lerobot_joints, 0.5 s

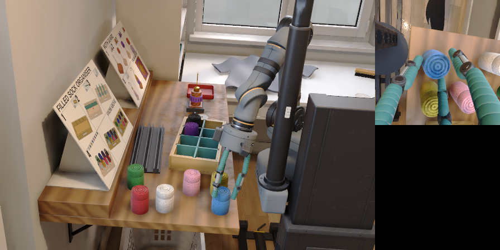R joints -46 -91 0 140 -4 25 78, -57 317 72, -24 20 -95, -74 60 31, 59. Torso joints 684. Base. Camera -1170 422 839, 90 1 -45, 4 -100 6
{"j1.pos": -46.2, "j2.pos": -90.9, "j3.pos": -0.3, "j4.pos": 140.2, "j5.pos": -4.1, "j6.pos": 25.2, "j7.pos": 77.9, "grip.pos": 46, "t1.pos": 683.5, "forward.pos": 0.0, "left.pos": 0.0, "turn_left.pos": 0.0}

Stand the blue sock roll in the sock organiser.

{"j1.pos": -46.3, "j2.pos": -90.8, "j3.pos": -1.8, "j4.pos": 139.2, "j5.pos": -5.1, "j6.pos": 28.0, "j7.pos": 77.5, "grip.pos": 37, "t1.pos": 683.7, "forward.pos": -0.2, "left.pos": 0.0, "turn_left.pos": 0.0}
